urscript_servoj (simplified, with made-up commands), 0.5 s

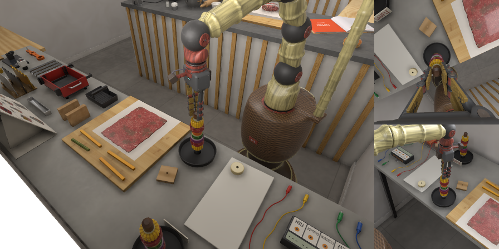R joints 0 9 17 78 0 76 -168, 619 5 229, 0 1 -100, -20 -98 -1, 25. Torso joints 96. Base. Camera 1024 493 759, -43 -59 -68, -78 62 -4
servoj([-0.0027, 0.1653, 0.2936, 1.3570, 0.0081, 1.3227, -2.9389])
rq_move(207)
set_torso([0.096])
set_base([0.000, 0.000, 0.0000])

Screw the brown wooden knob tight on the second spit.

servoj([-0.0013, 0.1625, 0.2941, 1.3592, 0.0089, 1.3208, -2.6126])
rq_move(255)
